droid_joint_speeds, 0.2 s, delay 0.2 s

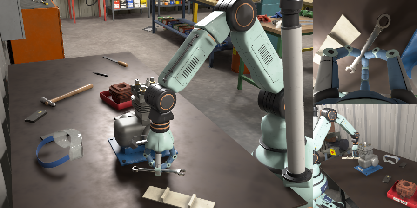R joints -47 20 108 -9 44 128, 300 343 46, 0 3 -100, 25 -97 -3, 8, tips 0 -19 133, 7 5 132, -7 5 132. Torso joints 207. Base. Camera -22 1242 711, 32 -86 -41, -94 -34 0

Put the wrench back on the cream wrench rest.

[-0.38, 0.00, 0.10, -0.06, -0.14, 0.95, 1.00, 0.000, 0.000, 0.000, 0.000, 0.000, 0.000, 0.000, 0.000, 0.000, 0.000, 0.000, 0.000, 0.00]
